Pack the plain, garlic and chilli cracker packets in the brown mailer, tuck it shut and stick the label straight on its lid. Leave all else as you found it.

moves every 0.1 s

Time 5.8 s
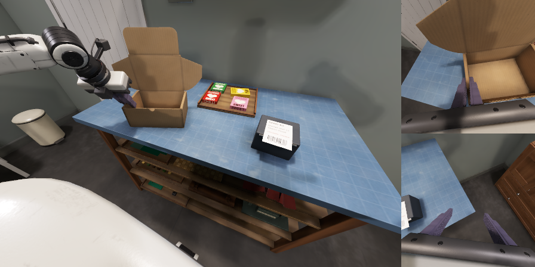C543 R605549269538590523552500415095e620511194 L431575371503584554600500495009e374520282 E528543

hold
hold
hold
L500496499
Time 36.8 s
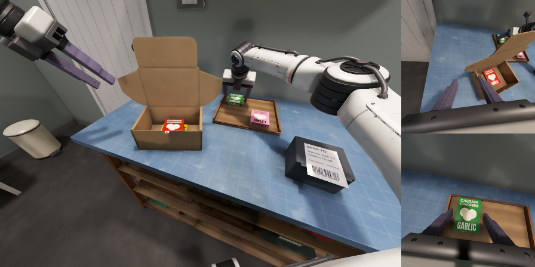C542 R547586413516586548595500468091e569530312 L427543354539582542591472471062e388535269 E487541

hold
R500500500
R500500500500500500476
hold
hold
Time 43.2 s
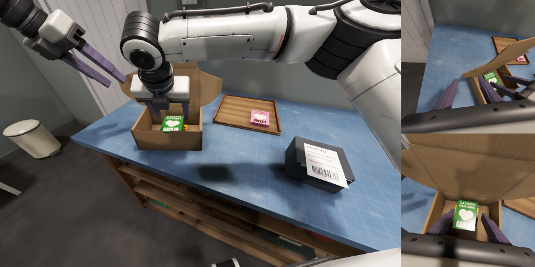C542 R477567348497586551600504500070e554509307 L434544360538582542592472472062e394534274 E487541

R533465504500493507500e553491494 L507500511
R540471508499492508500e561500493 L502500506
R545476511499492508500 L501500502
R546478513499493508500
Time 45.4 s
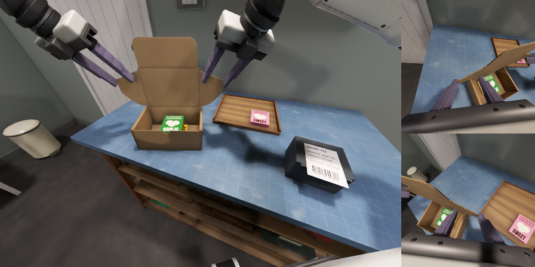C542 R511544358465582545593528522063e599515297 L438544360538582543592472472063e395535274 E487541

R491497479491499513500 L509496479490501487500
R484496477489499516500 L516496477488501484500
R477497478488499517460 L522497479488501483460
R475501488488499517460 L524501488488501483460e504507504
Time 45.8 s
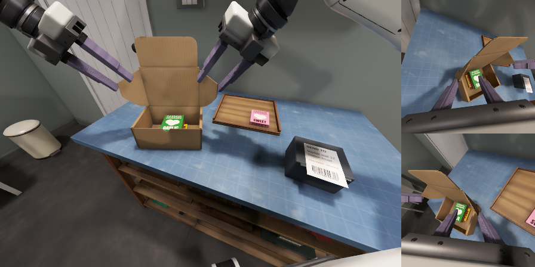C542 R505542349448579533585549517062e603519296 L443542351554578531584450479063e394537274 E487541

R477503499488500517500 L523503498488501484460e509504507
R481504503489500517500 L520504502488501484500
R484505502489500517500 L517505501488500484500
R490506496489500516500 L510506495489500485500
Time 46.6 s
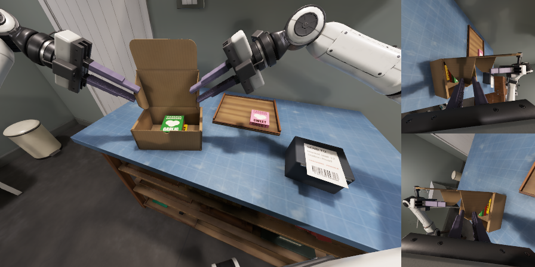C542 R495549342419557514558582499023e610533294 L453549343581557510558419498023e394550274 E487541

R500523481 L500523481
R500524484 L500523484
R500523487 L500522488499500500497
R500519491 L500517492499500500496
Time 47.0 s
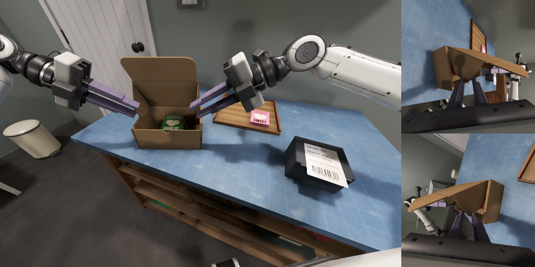C542 R495557335419557514558582498023e614536290 L453558336581557510558418498023e389559267 E487541

R500513495 L498511494500500500509
R500507498 L492501495
L485493495499500499524
L482486495496500496500
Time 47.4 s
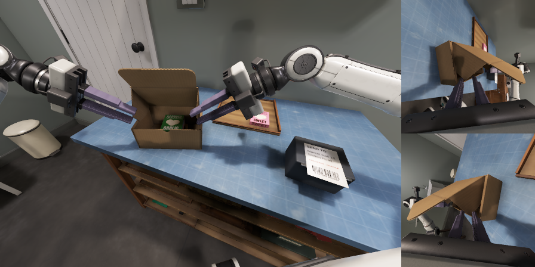C542 R495561333419557514558582498023e615537289 L449559333582557509557418499038e386561264 E487541

L482484496493500493500
L487482498490499490500
L492482499487499488500
L495481500486499487500
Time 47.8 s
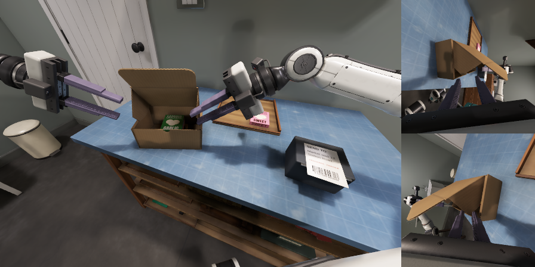C542 R495561333419558514558582498023e615537289 L443551332589546503545412512044e387558265 E487541

L497479502487498486500
L499479502487498486500
L501479503486498487500
L503479504486499487500
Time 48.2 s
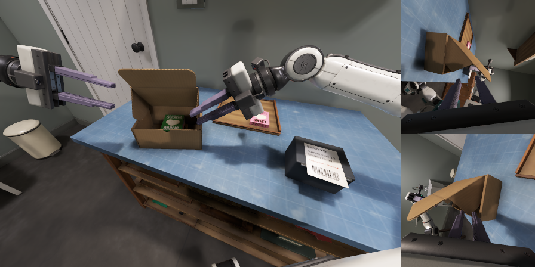C542 R495561333419558514558581498023e615537289 L443542333596527498526409532044e390557268 E487541

L504479504487499486500e504500503
L504478504487498486500
L503480504487498487500
L503485503490499490500
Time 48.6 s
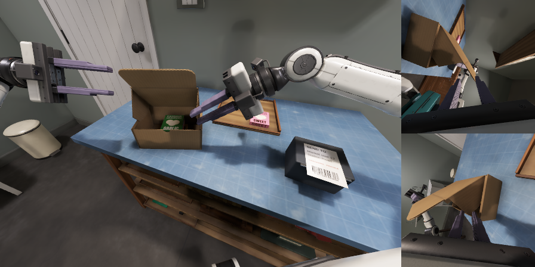C542 R495561333419558514558581498023e615537289 L444533335600506496507414551044e391558270 E487541

L502490502494499493500
L501494502497499497500
L500498501499500499500
hold
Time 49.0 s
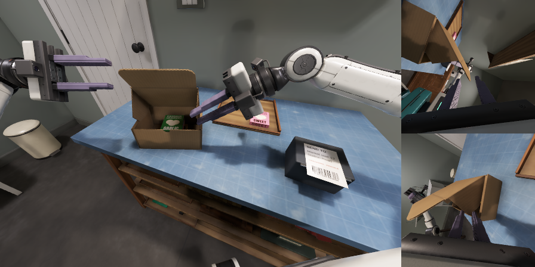C542 R495561333419558514558581498023e615537289 L445530335600500497502417556044e392559270 E487541

L500501500
hold
hold
L506502501
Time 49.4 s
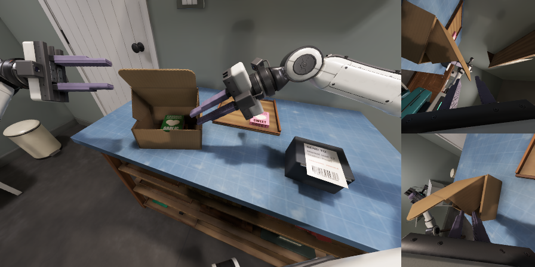C542 R495561333420558514558581498023e615537289 L445530335600500497501417556044e392560270 E487541

L514503501501500500473
L527503501
L538502500501501500500
L548501499
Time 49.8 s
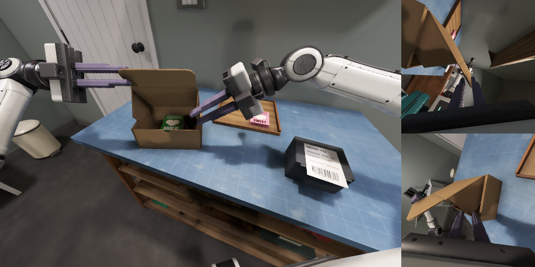C542 R495561333420558514558581498023e615537289 L459531335600500496502416554017e394564270 E487541

L551502498501500500500
R505499499 L542504495503499500500
R512496497 L529506493506500500500
R525492497 L514509491507500500500e499511494
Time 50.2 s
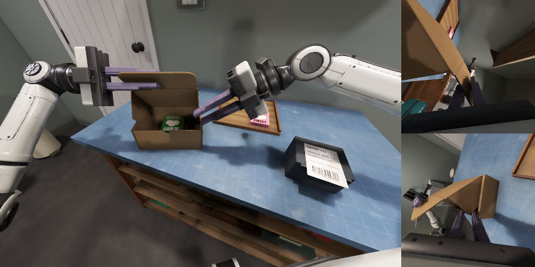C542 R499560332420558514558581498022e617537288 L475533332600500496502413549017e399570271 E487541

R534491500500500501478 L505511490508500500500e495511491
R531495516498501501500 L500512489509500500500
R521499535495501501500 L499512490510500500500
R511503548494501501500 L499513490510500500500
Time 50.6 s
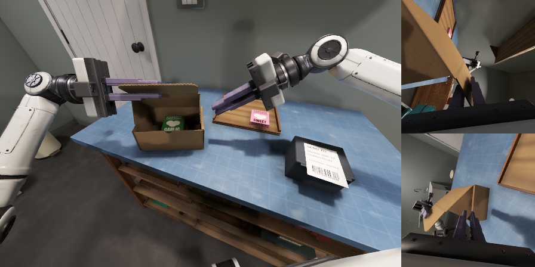C542 R511558342419557512557582494000e620539283 L475538328600500497501407536017e397575267 E487541

R505505553493502501500e478499525 L499514490511501500500
R499506554493503501500 L499515490512501500500
R493508553494503501500 L499517491513500500500
R482511548494503501500 L499518491513500500500
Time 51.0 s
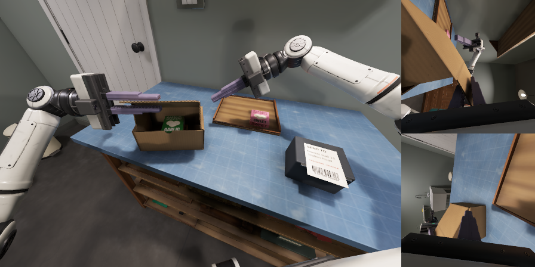C542 R510561365418556508554582484000e608539296 L475544324600500497501402519017e396581262 E487541

R470514541493504501500 L499517490513500500500
R459516527493504501500 L499516491514500500500
R451518513493503501500e461503519 L500515492514501500500
R448519504494503501500e465502516 L500513494514501500500
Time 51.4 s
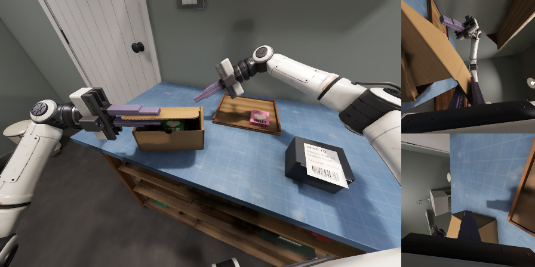C542 R492568374417555504552581472000e590541307 L475551320600500497500400498017e397587257 E487541

R448518499494503501500 L500512496513500500483
R455516495494503501500 L500508498511500500500
R464512493496502501500 L500504501509501500500
R479507491498502501500 L500502504509500500500
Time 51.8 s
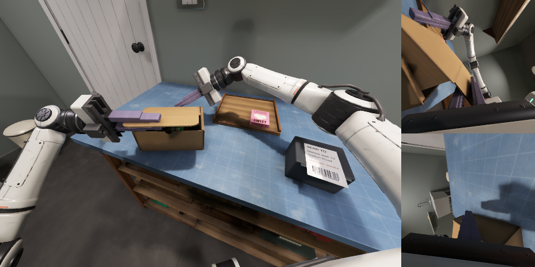C542 R474574372416554503550579465000e578544312 L475554320600500496499402482012e398589256 E487541

R492503490499501500500 L500500506510500500500
R500500494 L501495508513500500500
L501494512515499500500
L500494513516499499500
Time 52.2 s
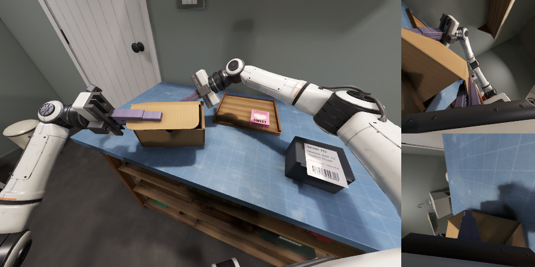C542 R473575371416555503550579464000e579544311 L475553323600501495499407463002e401588259 E487541

L500495514514499499500
L500494511510499499500
L499493508504499500540
L497489502494498500540
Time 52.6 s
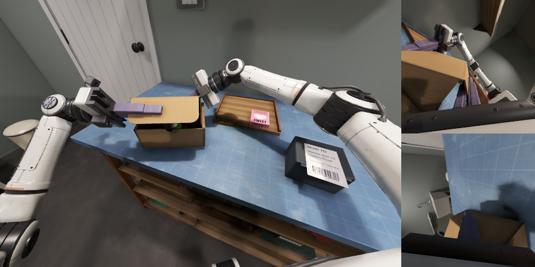C542 R473575370416554503550579464000e579544311 L475550327600501495498411455002e403586263 E487541

L496486495486497501540
R500499499 L497485485484495502540
L499484476483494502540
L501481475482495503527e477494483
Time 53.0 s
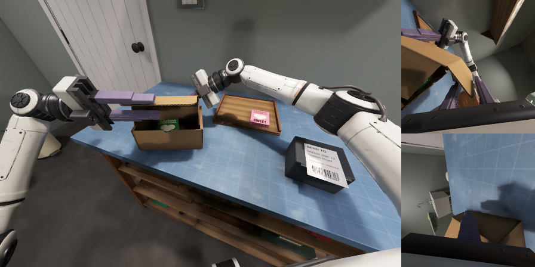C542 R473575370416554503550579464000e579544311 L474544319600504503504402479047e396585259 E487541

L501474481482497503500e480483494
L501468491482499503500
L502466501481499504500
L502467513482498506500
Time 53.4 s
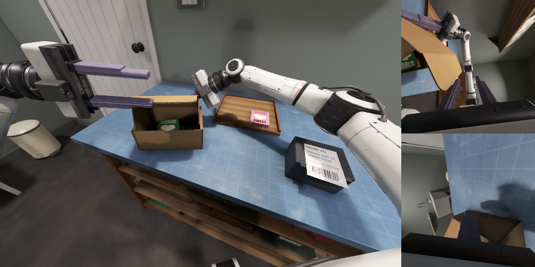C542 R473575370416555503550579464000e579544311 L474530317599512503511401507048e390575261 E487541

L502468521483498507500
L503474522486498506500
L503482517491498504500
L501491510495498502500
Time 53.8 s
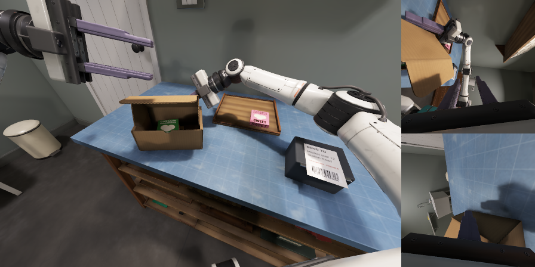C542 R473575370416555503550579464000e579544311 L475520325598520503519405525048e393559271 E487541

hold
hold
hold
L502512501499498501500
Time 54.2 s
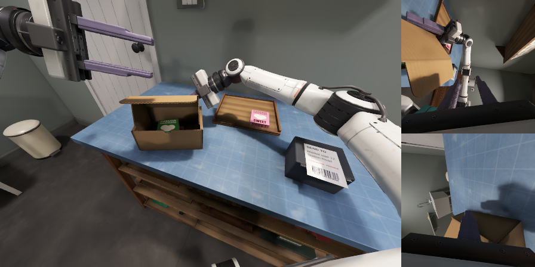C542 R473575370416555503550579464000e579544311 L476520326598521504519405526048e393558271 E487541

L503525502497496502500
L503534503496496502500
L503535505495496502500
L501532509492496501500
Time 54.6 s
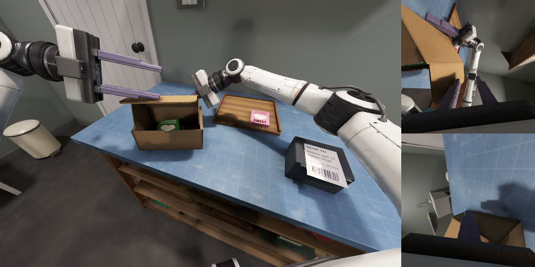C542 R473575370416555503550579464000e579544311 L477534327597524508520408534048e391564267 E487541

L500527512489497499500
L499525513490498499500
L499524512492498500500
L499521512495498500500
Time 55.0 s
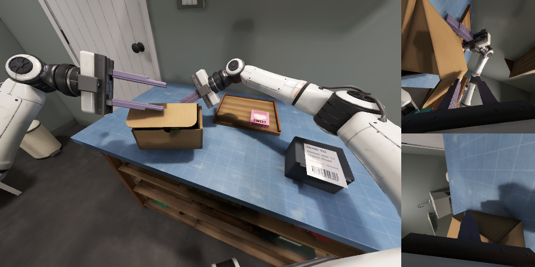C542 R473575371416554504550579464000e579544311 L477544332597524507518414547048e392568267 E487541

L499519514496498500500
L500517515496498500500
L500517513495497500500
L500519507496497500500
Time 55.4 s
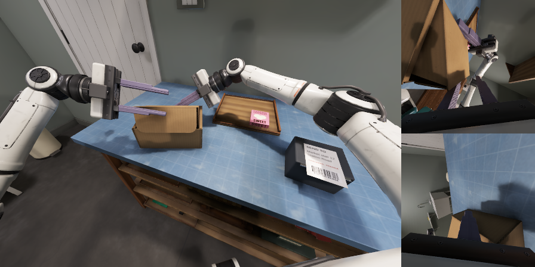C542 R474575372416555504550579464000e579544312 L477550335597523506516418554048e394570267 E487541

L500520502497497501500
L500521499498497501500e493508490
L500520497500497501500
R497499496 L499517491501498502500
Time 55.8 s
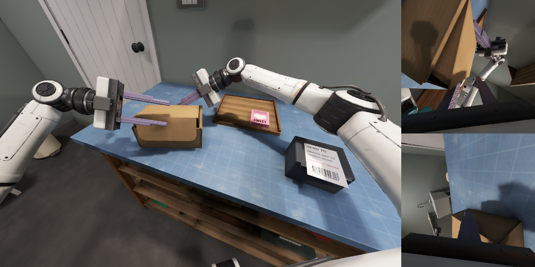C542 R474574371416555503550579464000e579544311 L476558332597524507516420558048e392574263 E487541

R499497498 L498515486501498504500
R504489503 L497520488501499506500
R510481507501499499500 L497526493501500507500
R520475508503498497500 L496527497500500507500
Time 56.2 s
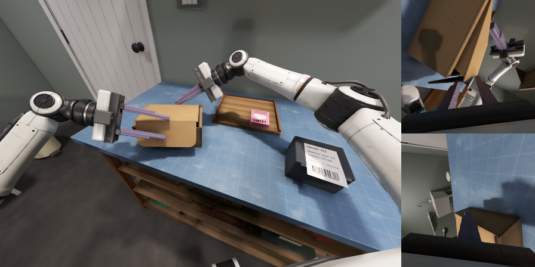C542 R477569372417555502551579466000e578542312 L475567328594532508522421558048e389576258 E487541

R529471506504496496500e508480496 L497522500500500505500
R540473502504495496500e514480495 L498516500
R547479498505495495500 L499511501
R552488495505495495500 L499508501
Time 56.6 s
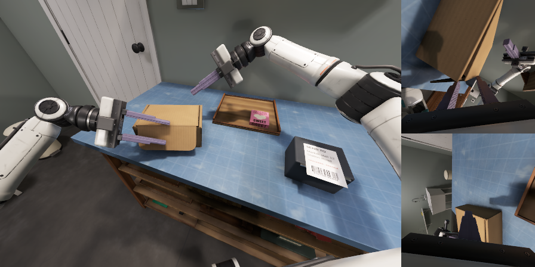C542 R495558373421561501559577476000e585534310 L475571328594533508523421557050e388577257 E487541

R553492493505494495500 L499503500499500503500
R554495493505494495500 L500492499499498504500
R554494492505494494500e524493487 L500479499500496505481
R554494491505494494500e522492487 L503466500501491506500
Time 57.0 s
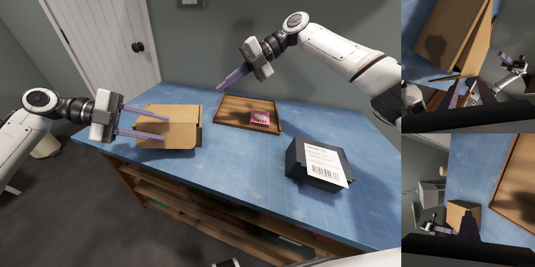C542 R519555369426567500566574487000e597532303 L475565328591538513525422558048e387574257 E487541

R554494491504495495500e522493485 L506463501502486508500
R555495492504495495500 L513467504502484509500
R554495492505494495500 L520473507502483509500
R547496494504495495500 L527481510502483509500
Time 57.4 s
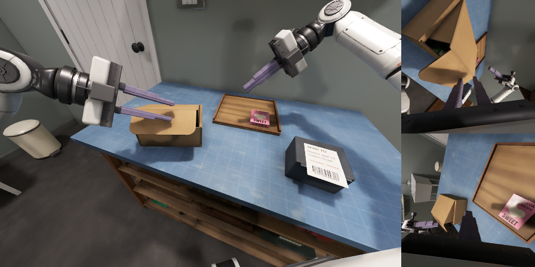C542 R543553365430572499572569497000e606530297 L481552330579550535521424561030e384562261 E487541

R537496495503496496500 L531489513501484509500
R523498497502498497500 L534493514501484509500
R512500498 L534494514502483509500
R505499499 L533494514503483509500
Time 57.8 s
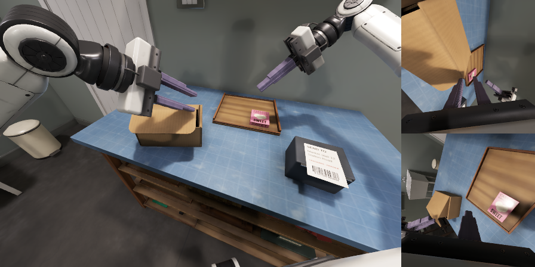C542 R552551363433574499574567501000e608530295 L496548335561558554516425564030e394549273 E487541

L533494514502483509500
L533495514502483509500
L532497513502483509500
L530503514502483509500e555471517
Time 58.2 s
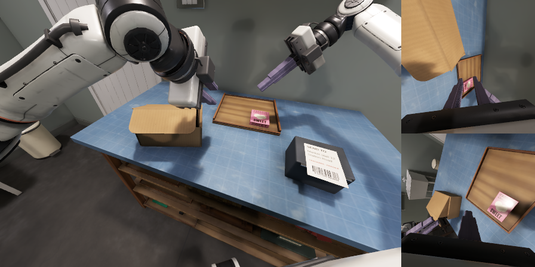C542 R552551363433574499574567501000e608529295 L511547341536564568510425565030e415536285 E487541

L526511515502483510500e553475511
R500501500 L516522514502483510500
L507529512502484509500
L501524508502489506500
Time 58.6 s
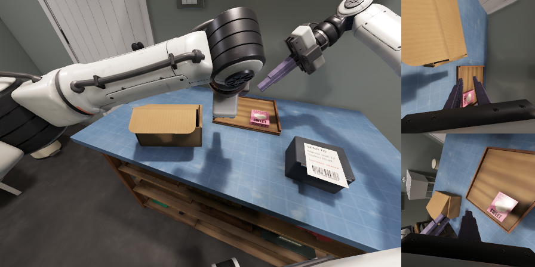C542 R552551363433574499574567501000e608529295 L517556347509565576505424564030e436529288 E487541

L499515504501494503500
L498508502501497501500
L500504501
hold
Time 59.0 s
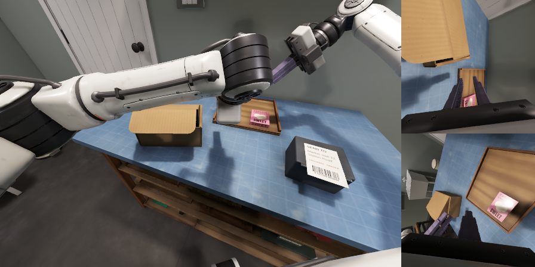C542 R552551363433574499574567501000e608529295 L517559348505564577504423563030e440530289 E487541

hold
hold
L498499497500503500540
L497498492501506499540e484508500
L495497486502511497540e474519500
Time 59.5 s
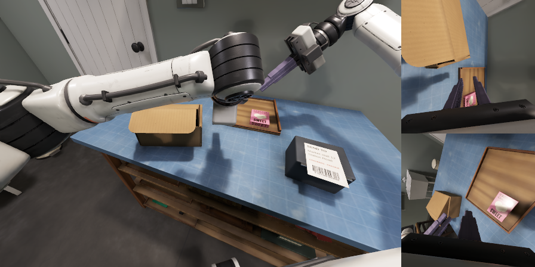C542 R552551363433574499574567501000e608529295 L516558345511563577507422562033e437531289 E487541

L493495482503515496540e465526498
R497500501e500497499 L490494479504517496540e462528495
R493502502 L490494477504517496528e459523491
R482504505499501502500 L491493476504518496500e458518487
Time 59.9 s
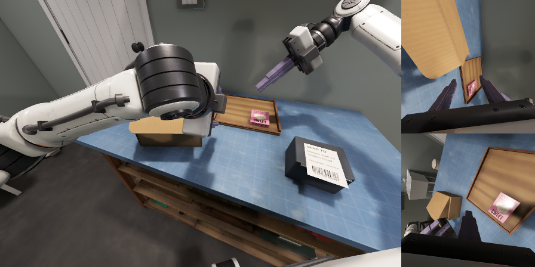C542 R549552364433574499574567501000e608529295 L512556336535557575517418554080e420543287 E487541

R471509509497503503500 L491494476504518496500e458516484
R459512513496504504500 L491494476504518496500
R451514516495505505500 L490494476504518496500
R447512517495505505500 L489493476504518496500
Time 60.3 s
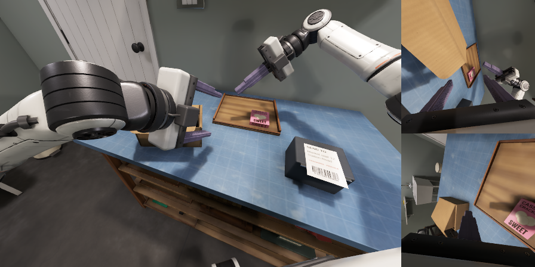C542 R531557370428569499569572491000e601532301 L507553325557549566525413543094e402550279 E487541

R448513516495506505500 L487495476504518495500
R448514515495506505500 L485496478504518495500
R448515514495506505500e472507514 L483497481504519496500
R447515511495505505500e473508510 L481497484504519496500
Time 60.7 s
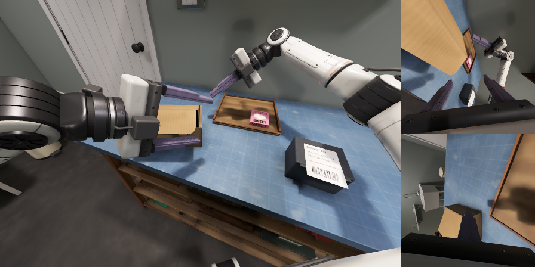C542 R508564377423564499563575480000e588535308 L500552316577541550530409529094e386557265 E487541

R447515506496505506500e476510510 L478498487504518496500
R447516502496506506500 L477500491504518496500
R448517499495506505500 L476500494504518496500
R451516497495505505500 L476501496505519495500
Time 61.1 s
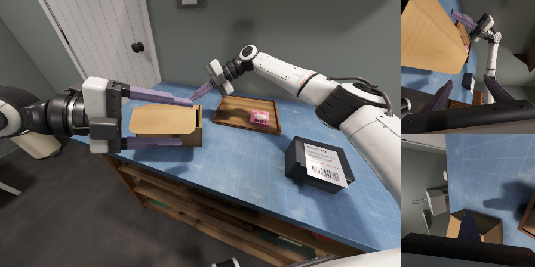C542 R484571377418558501555578470000e578540312 L489551313589533530530406516094e377561251 E487541

R457514495496504504500 L477502497505519495500
R471509494498503503500 L478502498504518496500
R484505493499502502500 L480501498504517497500
R494502494e505498499 L484501498504514497500
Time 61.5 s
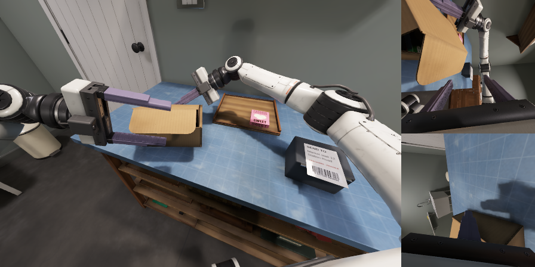C542 R473575375416555502550579465000e573544313 L480552312596526507526403503094e379569250 E487541

R498501495e505496499 L488502499502509498500
Re503499499 L493501500501504499500
L497500500
hold
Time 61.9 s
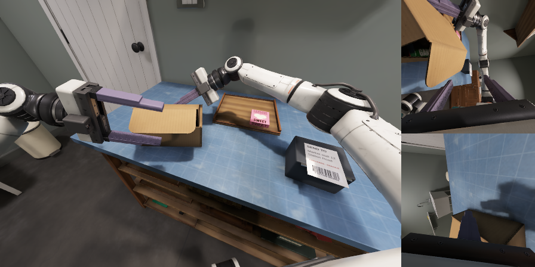C542 R473574374416555502550579465000e575543312 L477552312597524502524403499094e380570251 E487541

hold
hold
R500500498500501500500 L500499504500501500500
R501500496 L500497508
R501500497500501500500 L500498512
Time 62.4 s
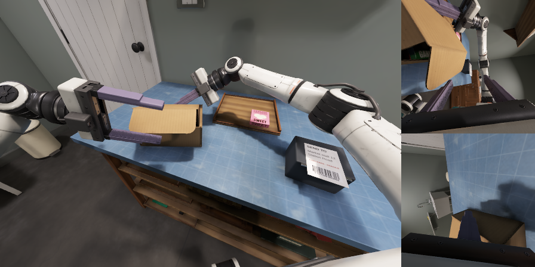C542 R473574373416555503550579464000e576543312 L477551314597524501524403499094e381570253 E487541

L500499515
L500500516
L500500517
L501501517
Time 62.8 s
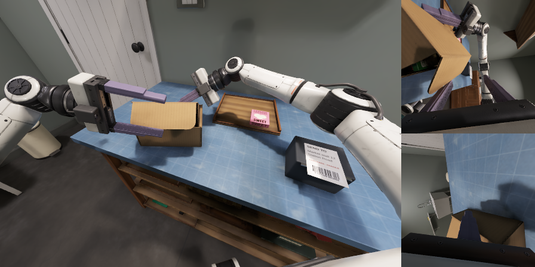C542 R473574373416555503550579464000e577543312 L477551320597524501524403500094e385569258 E487541

R500500499 L501501516
L501501515
L501501512
L500500508
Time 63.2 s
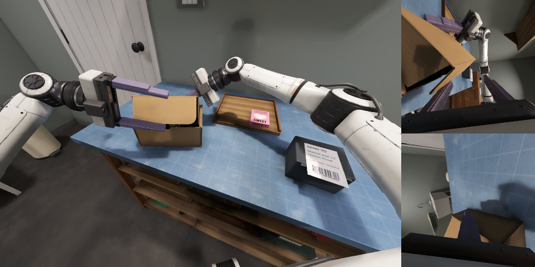C542 R473574373416555503550579464000e577543312 L477552326597524501524403500094e388568262 E487541

L500500504501500500500
L500500502
hold
hold
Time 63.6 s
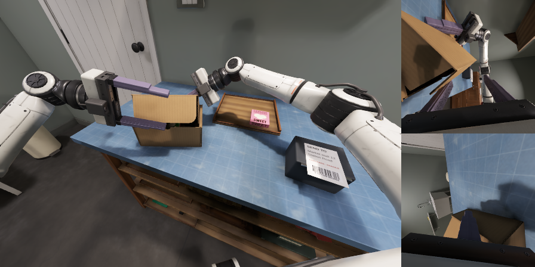C542 R473574373416555503550579464000e577543312 L477552327597524501524403499094e389568263 E487541

L500500505500499500500
L500500510499499500500
L500501514497499500500
L499501515495498500500
